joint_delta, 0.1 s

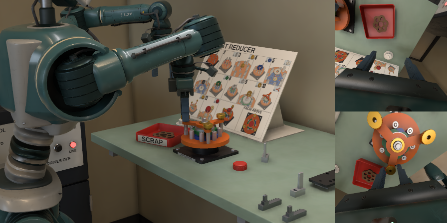R joints 103 -3 -105 82 -75 77 100, 420 93 110, 1 0 -100, -32 -95 -1, 32. L joints 113 63 -103 104 -79 94 -120, 442 319 192, 1 0 -100, -34 94 0, 80. Torso joints 389. Base. Camera -191 -1375 554, 34 90 -26, 93 -36 -4

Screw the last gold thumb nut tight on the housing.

R490503512501486510196500 B500500500
